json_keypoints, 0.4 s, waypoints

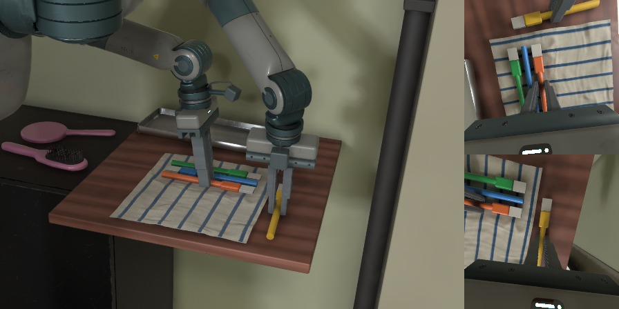R 422 -457 15, 16 1 -99, 10 -100 0, 13. L 474 -287 17, 0 -16 -99, -100 -3 0, 17. Base. Camera -622 -663 641, 86 25 -44, 31 -95 5
{"right": {"points": [403.4, -458.3, 133.8, 420.8, -440.2, 15.3, 424.0, -472.9, 15.3]}, "left": {"points": [473.4, -267.6, 135.5, 455.3, -287.2, 17.1, 492.1, -285.9, 17.0]}, "base": [0.0, 0.0, 0.000]}

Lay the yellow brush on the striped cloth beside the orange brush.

{"right": {"points": [404.6, -458.5, 147.1, 421.3, -441.7, 28.5, 424.4, -471.4, 28.5]}, "left": {"points": [473.5, -267.7, 155.5, 455.5, -287.4, 37.1, 492.4, -286.2, 37.0]}, "base": [0.0, 0.1, 0.000]}
